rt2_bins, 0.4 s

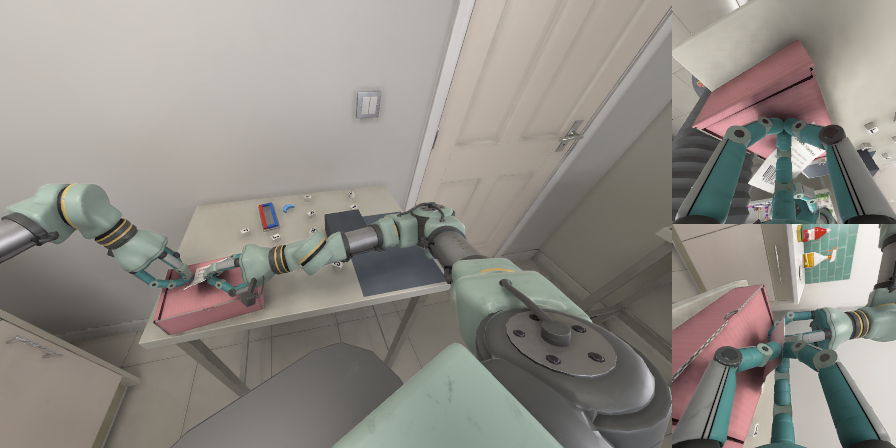R 494 32 990, 46 85 -24, 62 -11 78, 0, tips 0 -12 144, 5 0 145, -5 0 145. L 563 101 945, -16 -31 -94, 97 -23 -9, 2, tips 0 8 146, 7 -5 146, -8 -5 147. Base. Camera 97 -45 1405, 63 -40 -67, -53 -85 0

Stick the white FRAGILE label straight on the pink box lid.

0 131 128 137 128 86 125 245 128 128 128 128 128 128 128 128 128 128 128 128 128 128 128 245 128 128 128 129 128 129 128 128 128 128 128 128
